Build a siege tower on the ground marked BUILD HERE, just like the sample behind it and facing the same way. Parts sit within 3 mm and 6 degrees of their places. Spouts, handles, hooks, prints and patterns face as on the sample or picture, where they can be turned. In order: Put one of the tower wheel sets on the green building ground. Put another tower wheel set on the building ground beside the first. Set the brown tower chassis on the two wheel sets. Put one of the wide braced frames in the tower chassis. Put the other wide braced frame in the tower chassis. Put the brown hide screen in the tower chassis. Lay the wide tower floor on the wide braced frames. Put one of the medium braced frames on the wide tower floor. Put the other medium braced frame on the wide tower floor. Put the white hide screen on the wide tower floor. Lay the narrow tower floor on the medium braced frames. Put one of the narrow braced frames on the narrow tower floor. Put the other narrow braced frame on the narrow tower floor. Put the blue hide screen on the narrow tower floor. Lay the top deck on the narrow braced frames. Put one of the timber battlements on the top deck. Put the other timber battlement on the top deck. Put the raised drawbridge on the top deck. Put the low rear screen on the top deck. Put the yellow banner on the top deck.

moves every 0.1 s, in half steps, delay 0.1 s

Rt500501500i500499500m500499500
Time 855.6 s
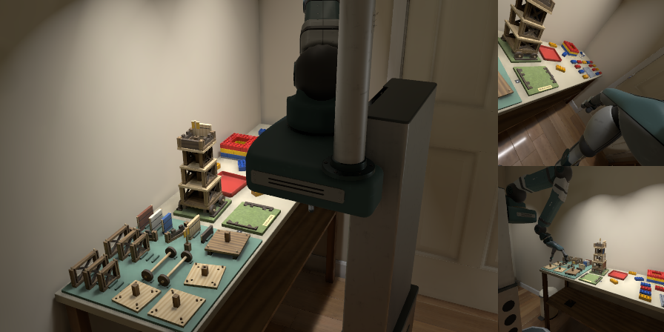C526 R538682570499600500512500599096t515488623i521606624m504606625e544552583

R490494503500496500500t500512501i500488501m500488500
R475488505500488500500t500511501i500486501
R453478511500480500500t500514501i500487500m500488500
R433470516502472499500t500513500i500488500m500488500
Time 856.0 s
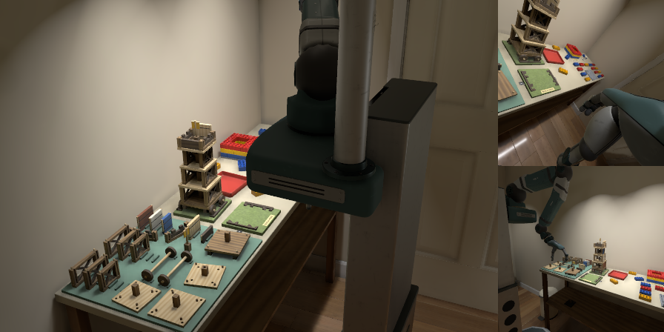C526 R535680571500600500507500600081t515499624i521593625m504596625e541550583

R441474514502476499500t500512500i500488500m500488500
R471488506500488500500t500512500i500488500m500488500
Rt500511500i500488500m500488500
Rt500510500i500488500m500488500
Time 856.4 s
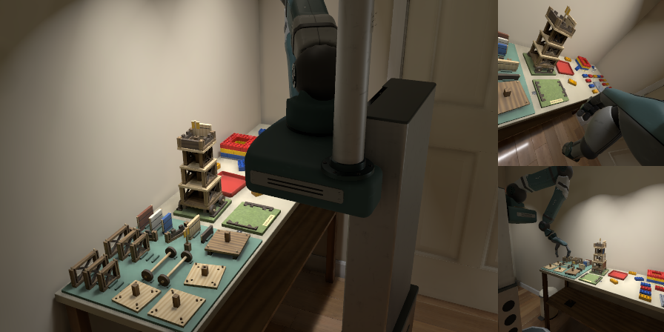C526 R525676573500600501493499600051t515513625i521578625m504581625e529543581

R498500501t500509500i500488500m500488500
Rt500510500i500495500m500489500
Rt500509500i500495500m500495500
Rt500504500m500496500
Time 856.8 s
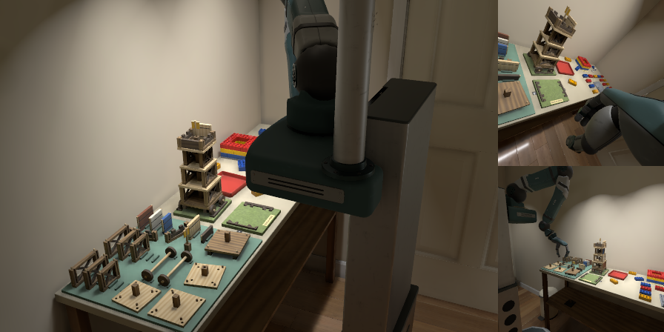C526 R525676573500600501493499600027t515525625i521567625m504567626e529543581

Rt500500499i500499500m500499500
R488498507500494500500t500505498i500496499m500496499
R469494518499488498500t500504499i500497499m500499499
R444486531499480498500t501508499i500495499m500498499
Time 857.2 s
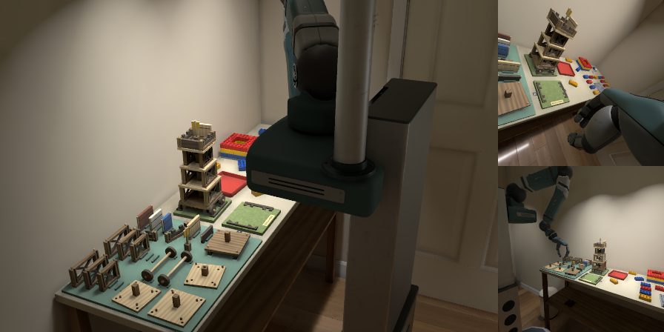C526 R524676574500600500491500600018t515530623i521563625m504563625e528543581

R421480539502472499500t501510498i500493498m500497499
R403476540502468499500i500495498
R396472533502468499500t499494502i500505501m500502501
R393468523502468499500m500503501
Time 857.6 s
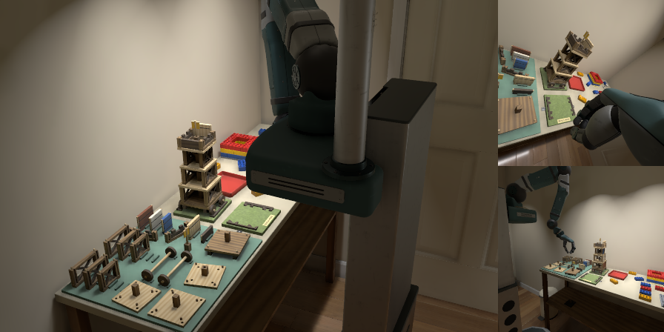C526 R507671582501600501471499596004t516539622i521556623m504561624e515534575

R391466513502468499500t499492502
R392464501500468500500
R392460486500468500500
R396458473500468500500
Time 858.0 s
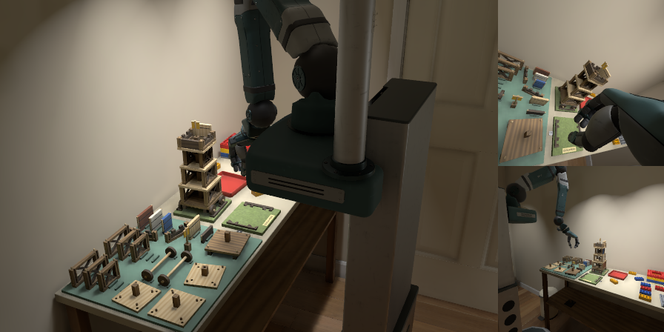C526 R485664584502600502449499586018t515530624i521564625m504564625e502525564

R400456459502468499500
R405456449503468501500
R412456440501470502500
R418456432500470500500
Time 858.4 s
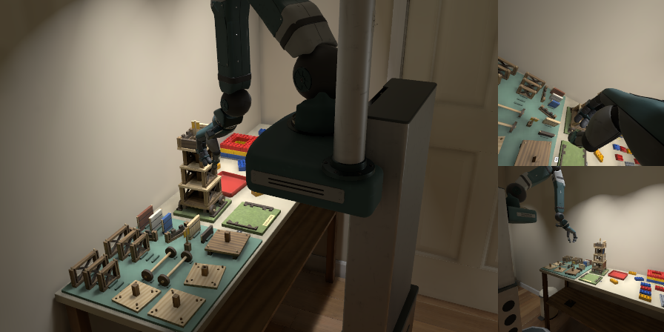C526 R465655575502600504430498572019t515530624i521564625m504564625e493516550

R422456425500470500500
R427454420500468500500
R432456415500468500500
R439456411501470502500
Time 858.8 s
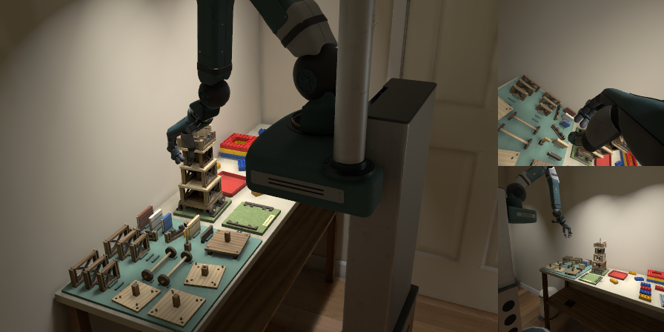C526 R450645560502600505416499554019t515530624i521564625m504564625e490508536

R442456409501470502500
R447456406500470500500
R450458402500468500500
R452460403500470500500
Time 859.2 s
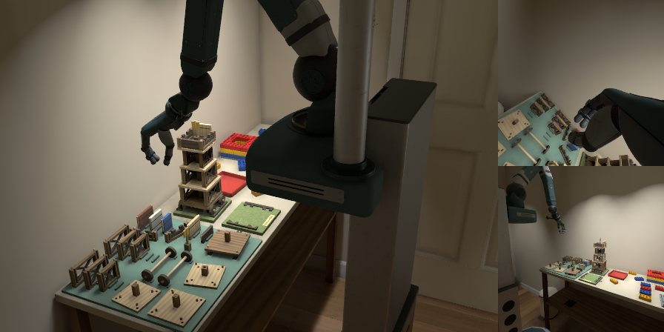C526 R438636542500600507406498534019t515530624i521564625m504564625e492501522

R455460403500470500500
R463466417500476500500
R473474437500482500500
R482484462500490500500
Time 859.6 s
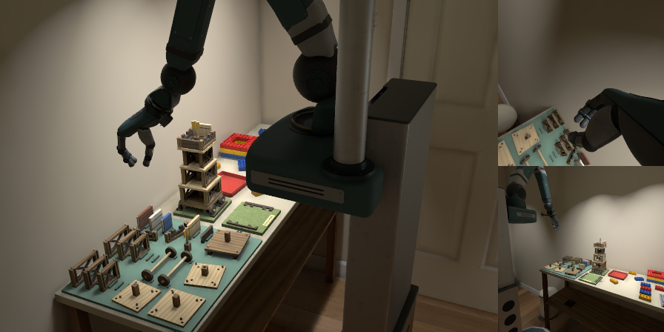C526 R430628524499600508401498515019t515530624i521564625m504564625e496497511

R492494482
hold
hold
hold
R500502500
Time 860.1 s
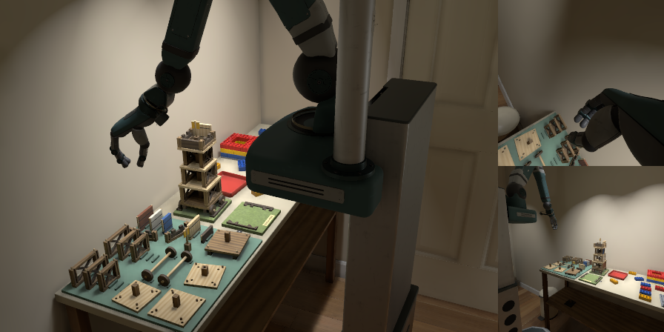C526 R428627521499600507401498512019t515530624i521564625m504564625e497496509

R500508500e498508501
R500518500e500518500
R500526500500500500500e502528499
R500532500e502534499
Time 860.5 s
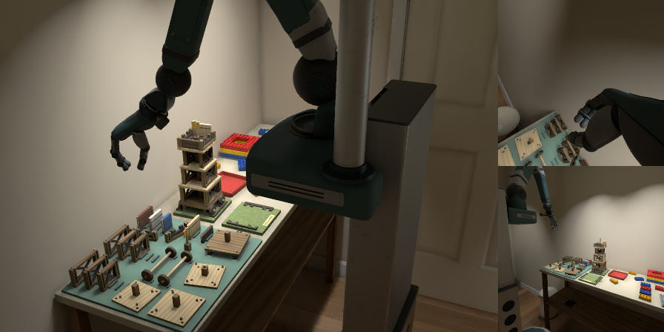C526 R428630521499600507401498512019t515530624i521564625m504564625e496498509

R500540500e500540500
R500548500e496546500
R500554500e492548502
R500550500e494548501
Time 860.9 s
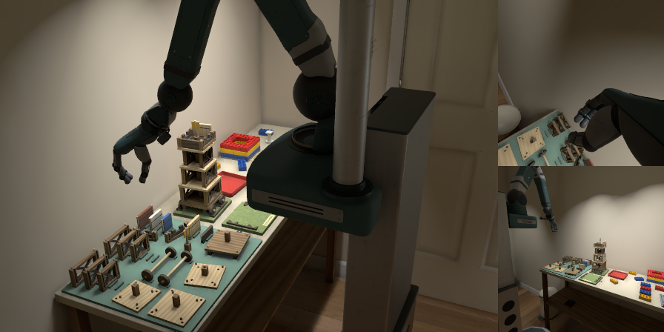C526 R428639521499600507401498512019t515530624i521564625m504564625e496506509

R500546500e497544502
R501542502e498542501
R501540502e502540499
R500540500e502542499
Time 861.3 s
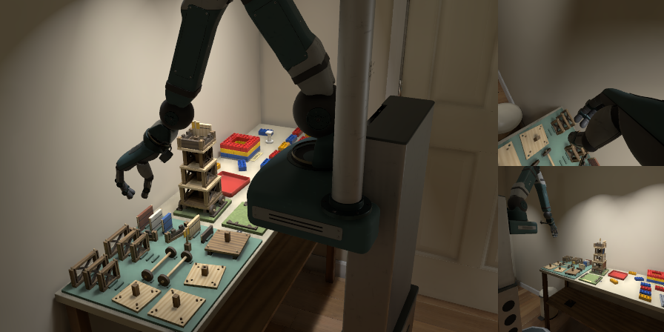C526 R428649521499600507401498512019t515530624i521564625m504564625e495516510

R500542500e500542500
R500540500e500542500
R500540500e502540499
R500542500e500542500
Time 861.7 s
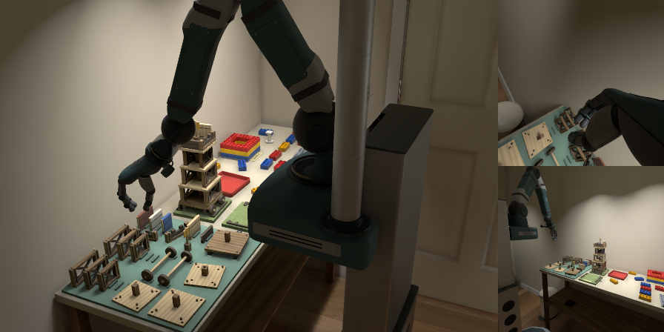C526 R428658521499600507401498512019t515530624i521564625m504564625e495525510

R500542500e500542500
R500540500e502540499
R500542500e500542500
R500542500e500542500
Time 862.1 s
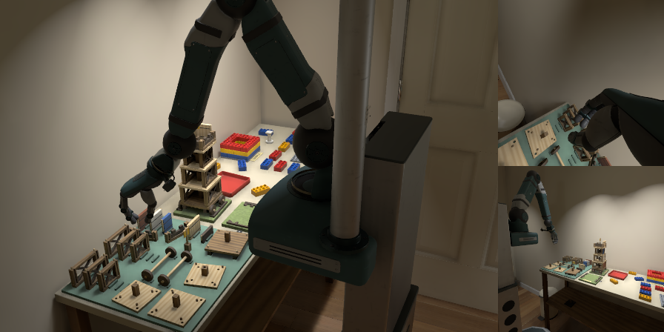C526 R428666521499600507401498512019t515530624i521564625m504564625e495534509

R500540500e502540499
R500540500e500540500
R501540502e500540500
R500542500e500542500
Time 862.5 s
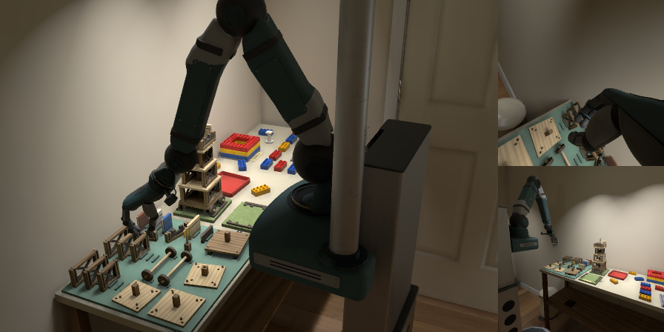C526 R428675521499600507401498512019t515530624i521564625m504564625e495543509

R500542500e502542499
R500542500e502542499
R500542500e500542500
R500540500e500542500
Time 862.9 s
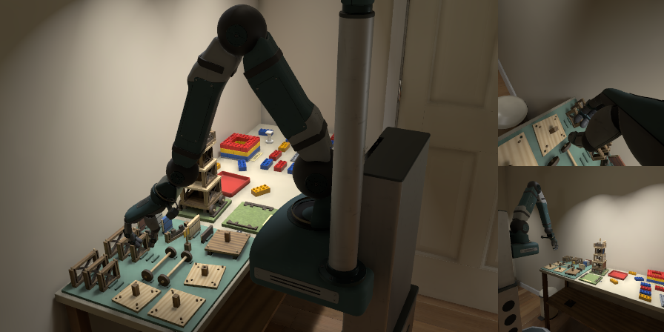C526 R428684521499600507401498512019t515530624i521564625m504564625e495552509

R500540500e500540500
R500540500e502540499
R500542500e500542500
R500542500e500542500
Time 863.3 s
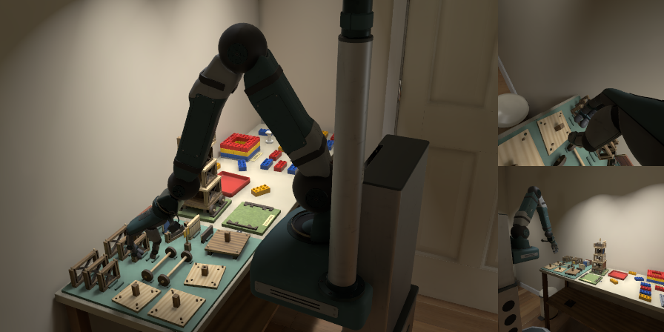C526 R428693521499600507401498512019t515530624i521564625m504564625e495560509

R501538502e503540501
R501532502e509536499
R500524500e512530497
R502516499e508520498
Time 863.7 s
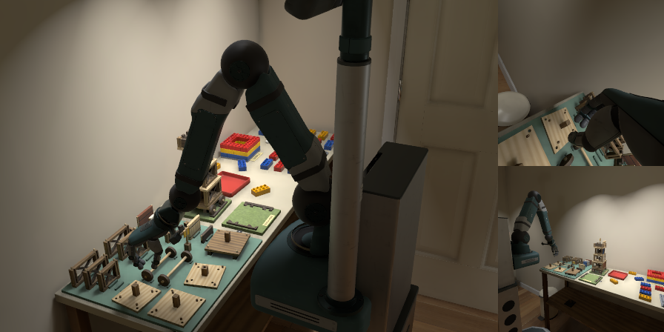C526 R428701521499600507401498512019t515530624i521564625m504564625e496569509

hold
R500502500
hold
hold
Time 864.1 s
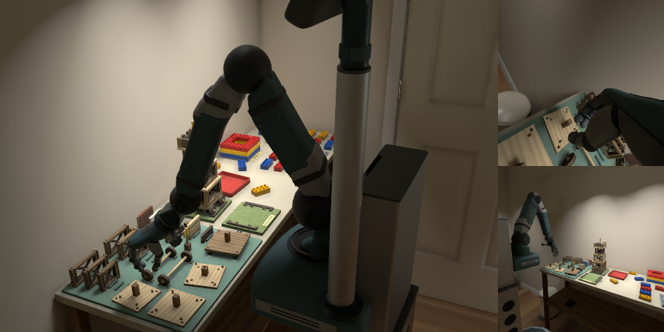C526 R428702521499600507401498512019t515530624i521564625m504564625e497571509

hold
B497500497
B488500488
B474501475
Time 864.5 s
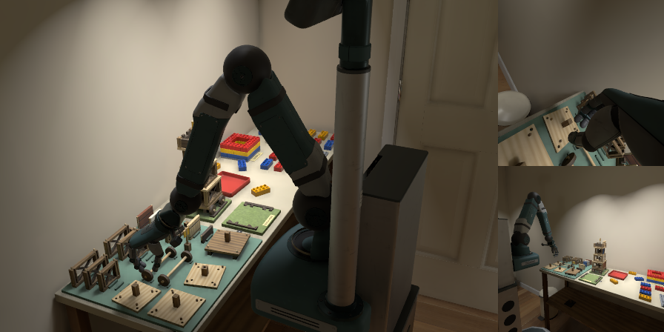C526 R429702521499600507401498512019t515530624i521564625m504564625e497571509

R504498500 B460501461
B449502451
R503500501 B442503444
B438503439
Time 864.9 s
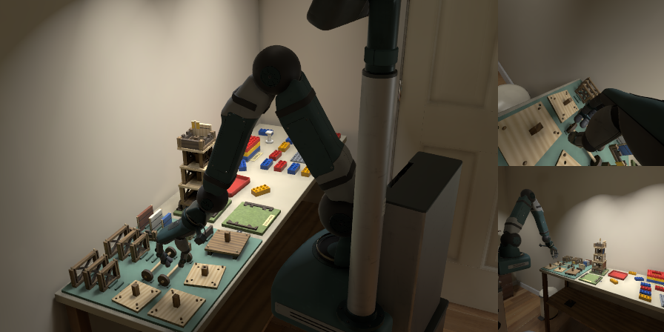C526 R448702526500600507403498524019t515530624i521564625m504564625e512571506

B439503441
B443503445
B451503452
B462502464
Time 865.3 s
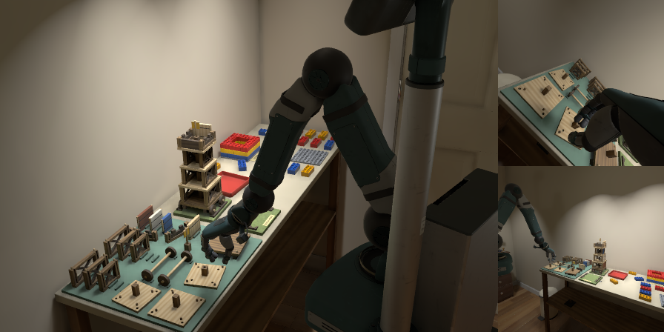C526 R476702528501600507409498540019t515530624i521564625m504564625e536571498

R498500501 B475501478
R498500501500500500500 B490501491
R497502502 B499501491
B501501479
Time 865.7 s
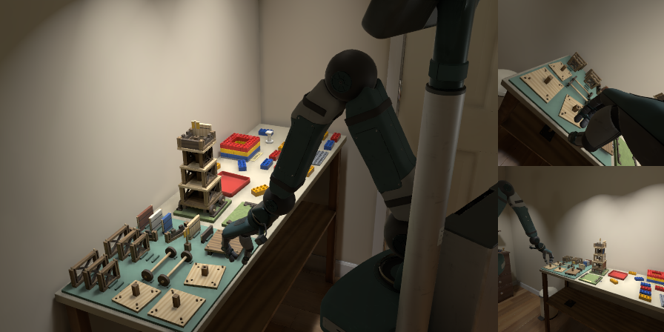C526 R486702527501600507411498546019t515530624i521564625m504564625e546571493

B500501462
B500501449
R503500501 B500501439
B500501431
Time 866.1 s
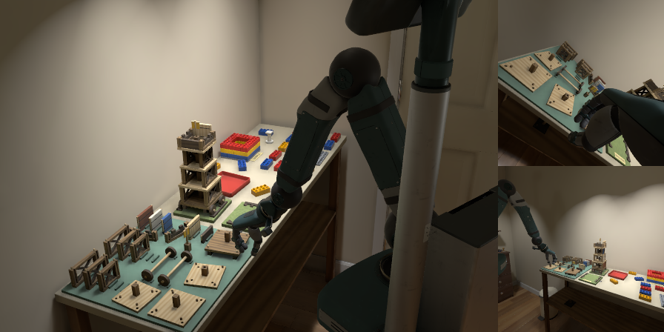C526 R494702539502600507417498556019t515530624i521564625m504564625e549571497

B500501426
B500501425
B500501427
B501501433
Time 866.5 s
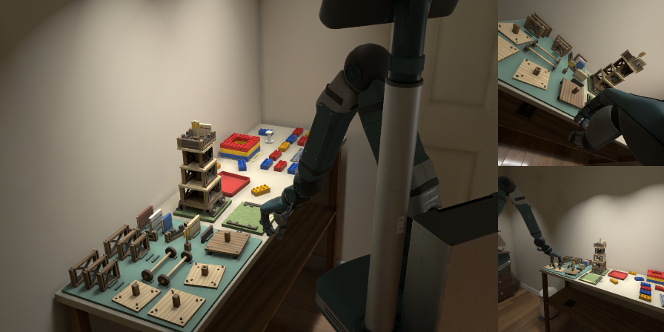C526 R513702558504600506431498572019t515530624i521564625m504564625e558571504

B501501442
B500501452
B500501465
B500501481
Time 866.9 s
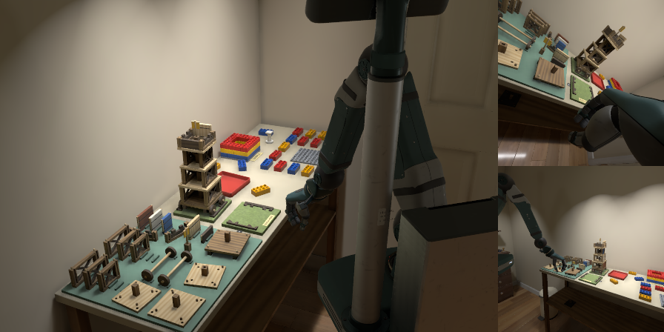C526 R530702569505600506444498583019t515530624i521564625m504564625e566571509

R498500501
R497500499
hold
hold
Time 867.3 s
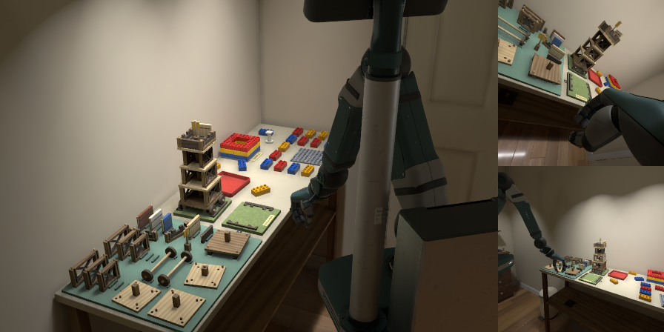C526 R532702569505600506445498584019t515530624i521564625m504564625e567571510

hold
R479500496500494500500 B500500500
R454502490500488500500
R426504485500484500500
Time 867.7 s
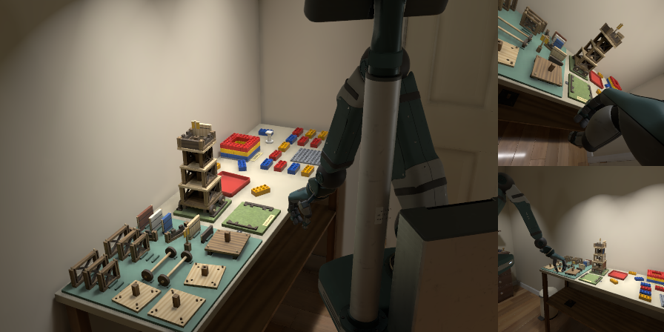C526 R529702569505600506443498582019t515530624i521564625m504564625e566571510

R406504481498480501500
R395504478498478501500
R391506476501476502500
R391506476501478502500
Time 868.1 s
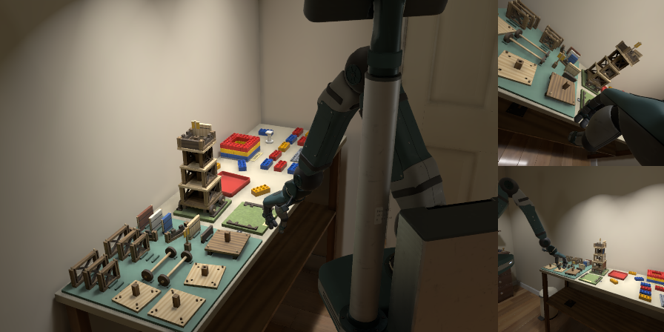C526 R510703565504600506431498573019t515530624i521564625m504564625e559574510

R388506475499480503500
R388504475498480501500
R390504474498480501500
R390504474499482503500
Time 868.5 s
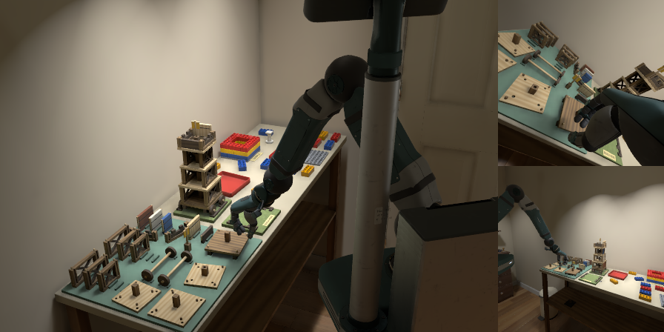C526 R487704561502600506421498561019t515530624i521564625m504564625e549578510

R390506474499484503500
R391506476499484503500
R391504476499486503500
R391504476499486503500
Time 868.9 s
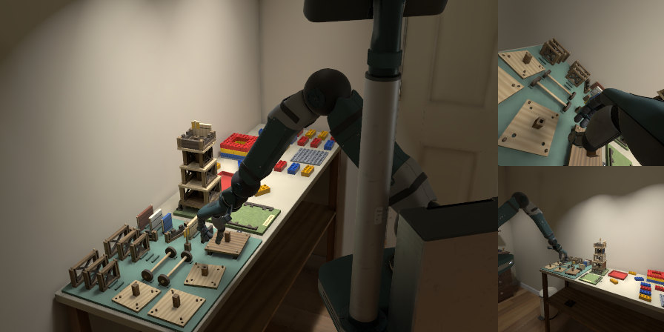C526 R464706556501600505414498551019t515530624i521564625m504564625e538585510

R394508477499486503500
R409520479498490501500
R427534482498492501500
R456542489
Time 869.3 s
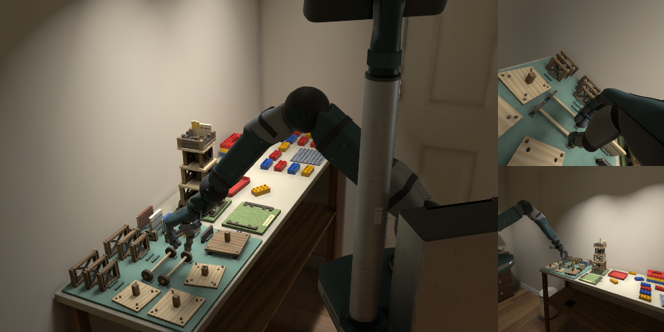C526 R444709552500600505410498544019t515530624i521564625m504564625e528594509

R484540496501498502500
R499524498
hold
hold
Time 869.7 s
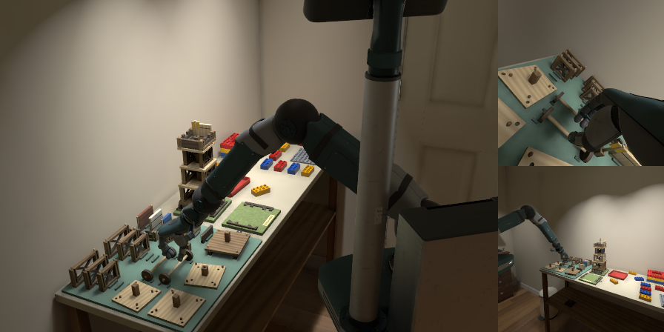C526 R440715551500600505410498542019t515530624i521564625m504564625e522601510

hold
R503492510
R509484520503500501500
R513480530504498500500
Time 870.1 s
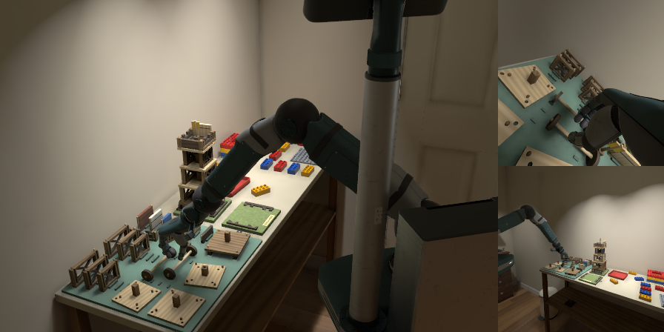C526 R440714552500600505410498543019t515530624i521564625m504564625e523600510

R516486532505498497500
R510504522
R505518509
R501516502
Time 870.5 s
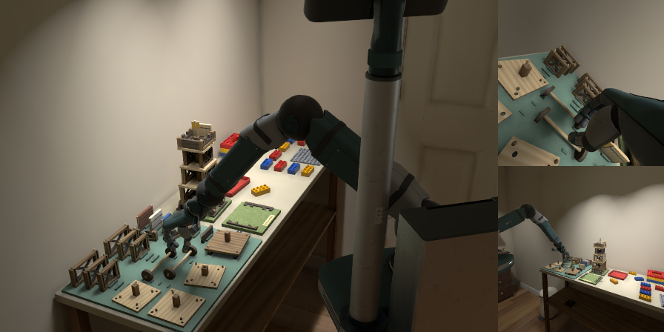C526 R443713557501600508409497542019t515530624i521564625m504564625e524599512

hold
hold
hold
R499510498
R499522494
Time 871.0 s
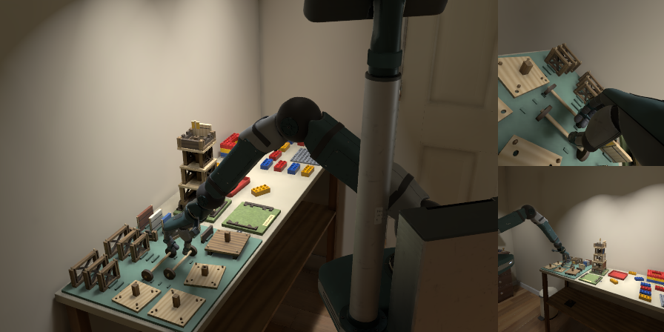C526 R443715557501600508409497542019t515530624i521564625m504564625e524601512

R499530494
R501532497
R500530500
R500528500
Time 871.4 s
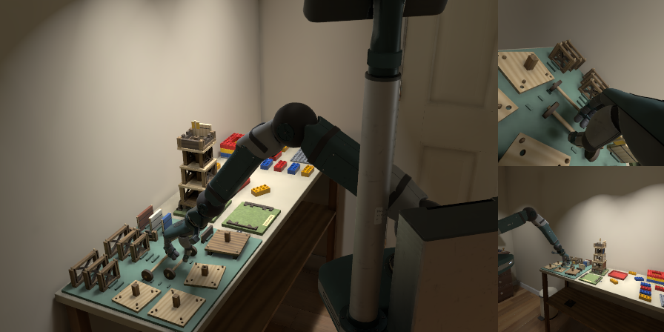C526 R442721556501600508409497542019t515530624i521564625m504564625e522604513

R500516500
R500504500
hold
hold
Rt500505500i500496500m500495500
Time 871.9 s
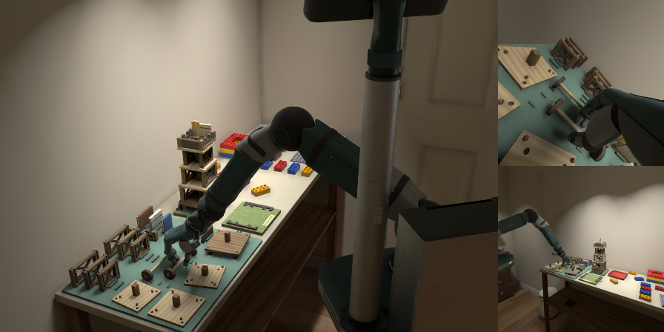C526 R442724556501600508409497542019t515530624i521564625m504564625e521606514

hold
Rt500505500i500496500m500495500
Rt500504500i500496500m500495500
Rt500504500i500496500m500495500
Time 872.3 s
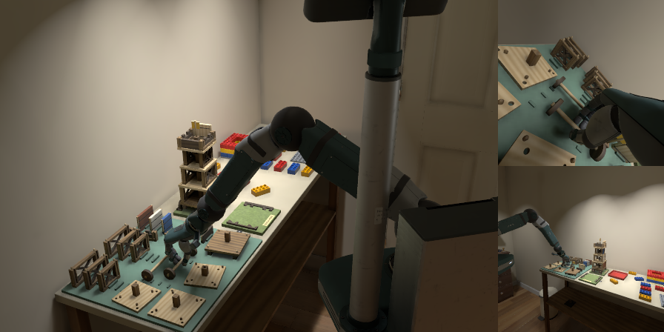C526 R442724556501600508409497542009t515535624i521560625m504559625e521606514

Rt500504500i500496500m500495500
Rt500499500i500495500m500500499
Ri500497500m500501499
Rt500506498i500498499m500498499
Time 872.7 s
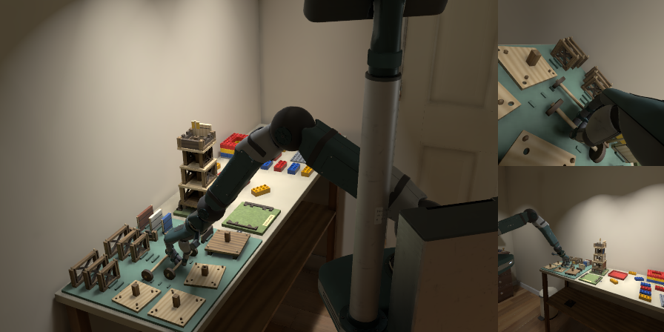C526 R442724556501600508409497542006t515535625i521555626m504556625e521606514

Rt501512497i500497498m500496499
R500490500
R500470500t501509497i499496498
R501448497i499495498
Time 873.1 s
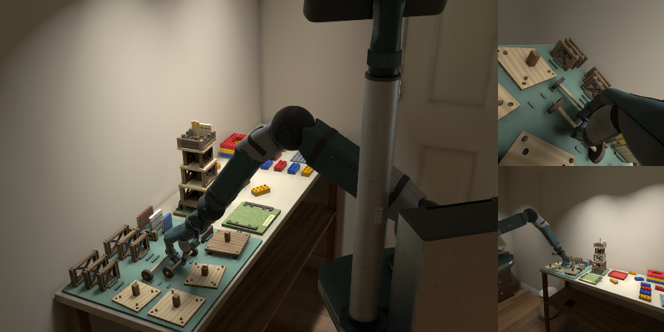C526 R442722556501600508409497542003t515538624i522556625m504556625e521606514

R499434491
R497440479500496500500
R492456463500494500500
R497478451500492500500
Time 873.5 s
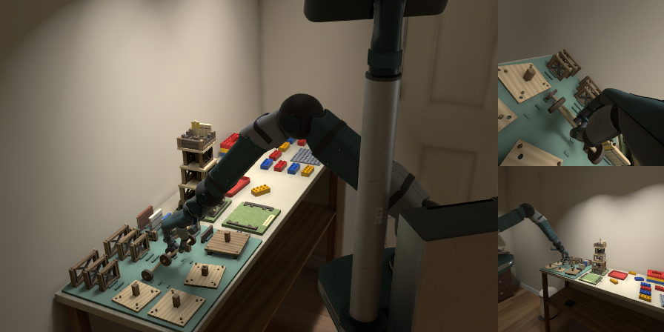C526 R442710553500600508408497540003t515537624i521556625m504556625e525598510

R506494443500492500500
R518500441500492500500
R530498441500494500500
R537494444500494500500
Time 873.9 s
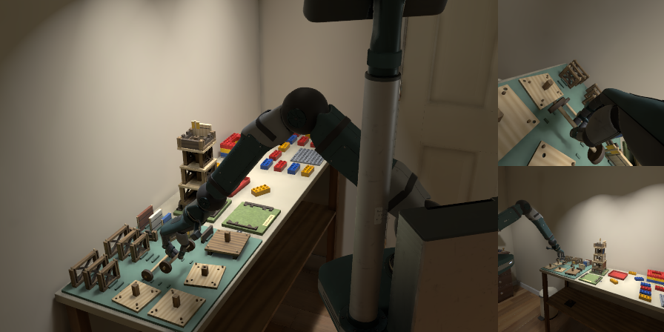C526 R444709541500600508406497535003t515537624i521556625m504556625e526593505

R539490447499494498500
R540488449499494498500
R542488450500494500500
R543488451500494500500t500507498m500496498
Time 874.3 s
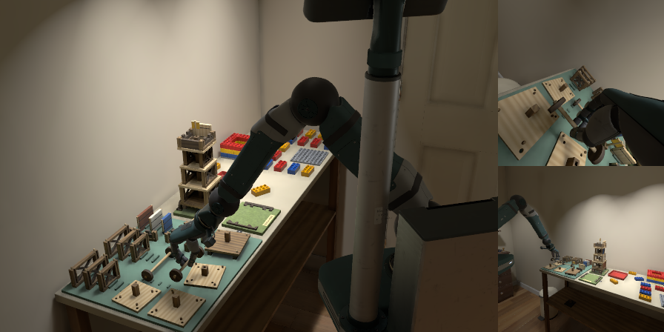C526 R453707530499600508405497531003t515537624i521556625m504556625e531586500

R543486451499494498500
R543486451499494498500
R544486453
R542486457500496500500
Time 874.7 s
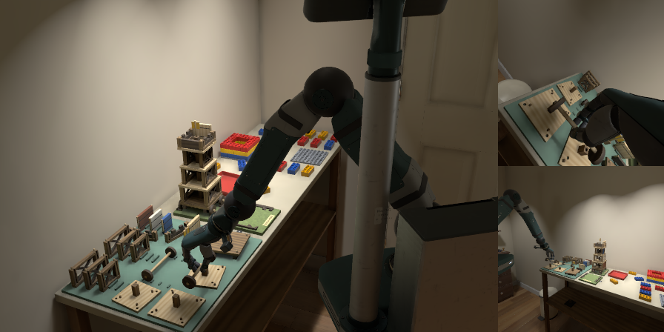C526 R462704520499600508404497527003t515537624i521556625m504555625e537580495

R536488463500496500500
R524492474499496498500
hold
hold
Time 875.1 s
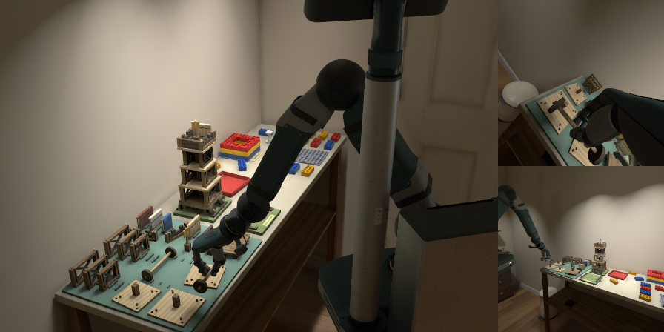C526 R469701514499600508403497524003t515537624i521556625m504555625e542575491

R500500500
hold
B502500499
B509500495
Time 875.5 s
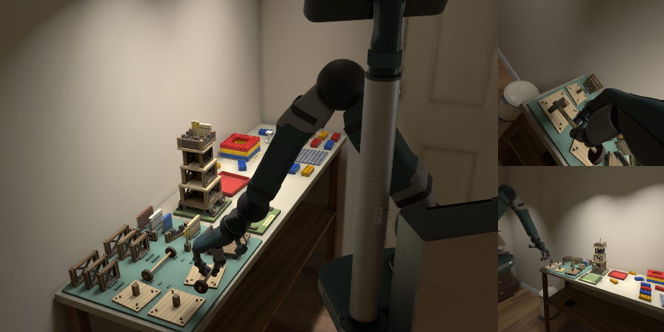C526 R469702514499600508403498524003t515537624i521556625m504555625e542575491

B519500490
B529500483
R499500503 B539499477
B547499473
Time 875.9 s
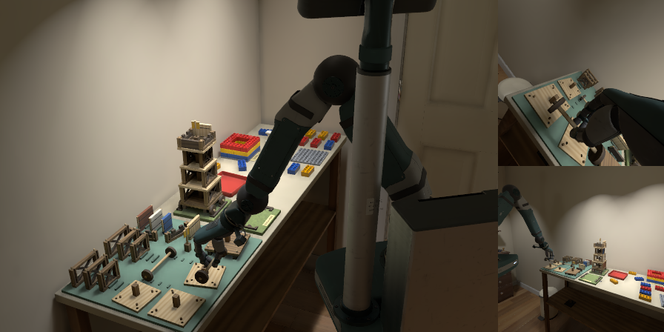C526 R469702526500600508404498527003t515537624i521556625m504555625e542575499

R499500503 B554498471
B560498468
R501500502 B565498466
B569498465
